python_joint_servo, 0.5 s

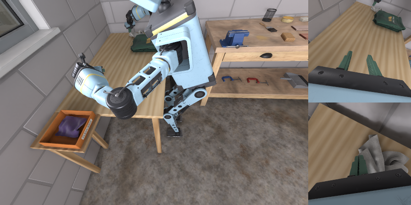R joints 113 61 -110 42 -91 50 33, 577 -740 866, 31 -36 -88, -73 -68 2, 2. L joints 103 64 -78 104 -54 53 -53, 518 195 1004, 15 -80 -58, -98 -18 0, 45. Torso joints 414. Base. Camera 49 820 1481, 14 -62 -77, -99 -12 -8
right.servo_j([1.966, 1.069, -1.916, 0.732, -1.582, 0.867, 0.583])
right.gripper.move(0.002)
left.servo_j([1.801, 1.111, -1.359, 1.822, -0.947, 0.916, -0.932])
left.gripper.move(0.045)
torso.move(0.414)
base.move(0.000, 0.000, 0.000)

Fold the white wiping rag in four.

right.servo_j([2.049, 1.136, -1.901, 0.816, -1.611, 0.935, 0.566])
right.gripper.move(0.000)
